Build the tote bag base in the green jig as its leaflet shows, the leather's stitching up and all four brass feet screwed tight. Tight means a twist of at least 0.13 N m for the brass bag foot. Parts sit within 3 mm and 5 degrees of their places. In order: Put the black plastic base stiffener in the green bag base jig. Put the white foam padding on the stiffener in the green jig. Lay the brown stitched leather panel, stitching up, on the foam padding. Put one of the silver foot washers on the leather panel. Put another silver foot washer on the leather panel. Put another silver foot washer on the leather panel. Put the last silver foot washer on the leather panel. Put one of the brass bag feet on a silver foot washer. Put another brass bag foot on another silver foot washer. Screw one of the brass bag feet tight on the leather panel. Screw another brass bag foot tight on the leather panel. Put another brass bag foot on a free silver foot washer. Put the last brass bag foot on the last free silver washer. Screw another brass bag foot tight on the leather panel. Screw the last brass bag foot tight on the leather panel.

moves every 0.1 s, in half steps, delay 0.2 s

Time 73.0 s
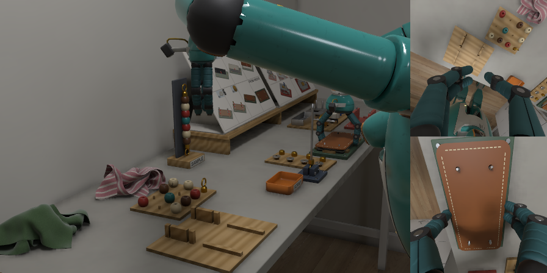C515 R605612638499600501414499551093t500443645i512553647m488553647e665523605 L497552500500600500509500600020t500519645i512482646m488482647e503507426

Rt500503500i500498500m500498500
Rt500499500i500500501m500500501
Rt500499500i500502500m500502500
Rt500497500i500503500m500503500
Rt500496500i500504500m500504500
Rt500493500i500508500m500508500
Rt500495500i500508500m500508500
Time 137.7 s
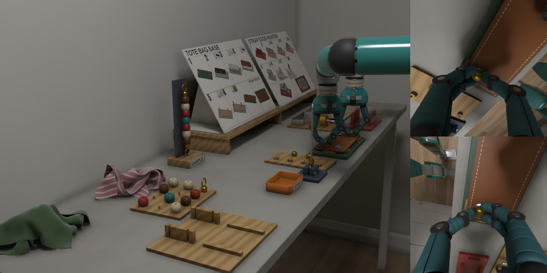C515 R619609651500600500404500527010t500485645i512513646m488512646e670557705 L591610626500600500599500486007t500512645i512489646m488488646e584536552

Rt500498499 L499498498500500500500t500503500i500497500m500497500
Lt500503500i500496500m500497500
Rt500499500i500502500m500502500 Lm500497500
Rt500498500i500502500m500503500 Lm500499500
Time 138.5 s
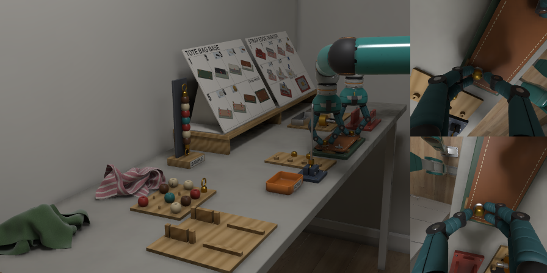C515 R619609651500600500400500502021t500480645i512518646m488519646e670556705 L591609626500600500600500509018t500518645i512483646m488483646e584536552

R500500500500394500500 L500500500499394498500
R498500501501392502500 L501500502500394500500
R498500501499394503500 L498500501500394500500t500501500
R498500501498394501500 L498500501500394500500
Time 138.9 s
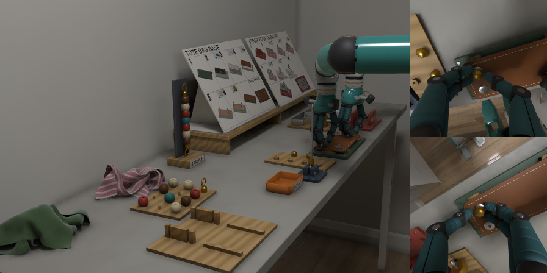C515 R619609652500600500429500430022t500480646i512519647m488519647e670553705 L591609626500600500563500577021t500519645i512481647m488481646e584535552

R498500501500392500500e497482502 L498500501497392499500m500500501
R500500500500392500500 L500500500497392499500
R500500500500394500500 L498500501500392500500
R499500498498394501500t500501500i500498500m500499500 L499500498500394500500i500501500m500501500e498492501
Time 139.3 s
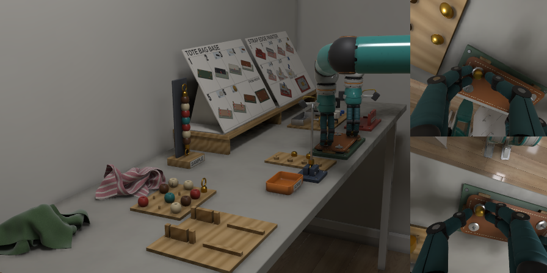C515 R619609652500600500501500400022t500480646i512519647m488519647e669550706 L590609626500600500489500599022t500520645i512481647m488481647e585535552

R497500499499394503500t500505500i500494500m500495500 L499500498498394501500t500496501i500505500m500506500
R498500501499394503500t500505500 L499500498498394501500
R500498500500394500500t500505500i500494500m500495500 L499500498500394500500t500495500i500505500m500506500
R499500498500392500500t500502499i500498499m500499499 L499500498500394500500t500498499i500501499m500502499
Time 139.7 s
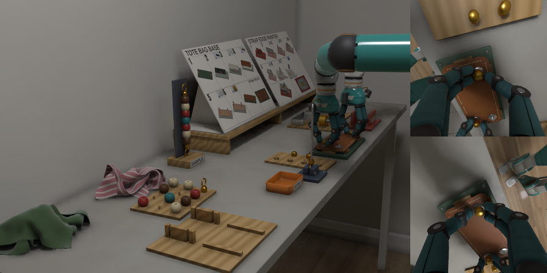C515 R619609652500600500572500431014t500484646i512515647m488516647e669548706 L590609626500600500421500561016t500517646i512485647m488485647e585534552

R499502498500392500500t500509496i500493497m500493497 L499500498499392498500t500492497i500506498m500506498
R501502497499394503500t500516493i500488495m500488495 L500502500499394498500t500485494i500511496m500512495
R502502499498452501500t500520490i500484493m500484493 L500502500500452500500t500479490i500516494m500517493
R500502500500542500500t500520489m500484493e500498500 L500502500500542500500t500479489i500516493m500516492
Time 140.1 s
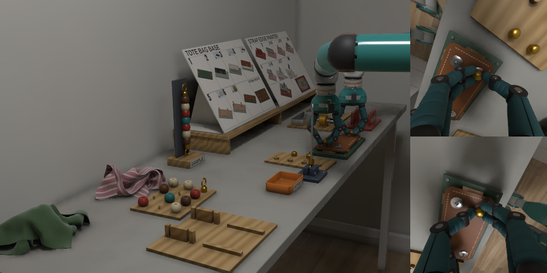C515 R618609651500600500600500503007t500487644i512510646m488513646e668547706 L590609625501600500401501486008t500513645i512488646m488489646e584534552

R500502500502602499500t500520490 L500502500500602500500t500483492i500513495m500512495
R500500500502618499500t500519491i500488495 L501502502500618500500t500489496i500509497m500508497
R501500502500620500500t500518491 L501502502501620502500t500488494i500509496m500509496
R500500500500620500500 L500502500503620501500t500486494i500510496m500510496
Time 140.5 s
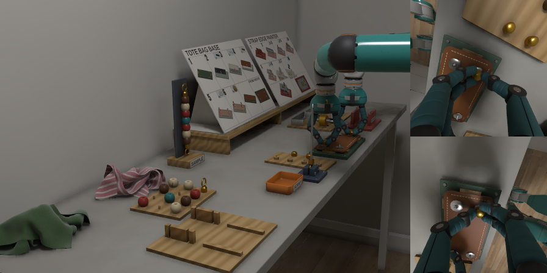C515 R619610652500600500587500450005t500488644i512509645m488512645e668548706 L590610626500600500409501540006t500512644i512489646m488490646e585535552

R500500500499622498500 L500502500502622499500t500485493i500511495m500511495
R500500500499622498500 L500502500500622500500
R500500500502620499500 L502502499500620500500t500486494i500510496
R499500498502620499500t500517492m500485495e499508498 L502502499500620500500
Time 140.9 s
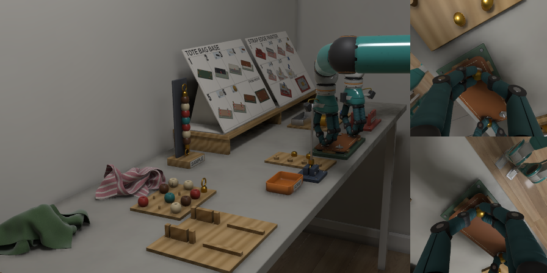C515 R619610652500600500514500401005t500488644i512510646m488512645e670550706 L590610626500600500475500597006t500512644i512490645m488490646e585536552

R499500498500620500500 L500502500500620500500
R499500498500620500500 L500500500502620499500m500509497
R498502501499620498500 L500500500503620501500e499496498
R498502501499622498500t500516492i500490495m500487494 L499502498503620501500
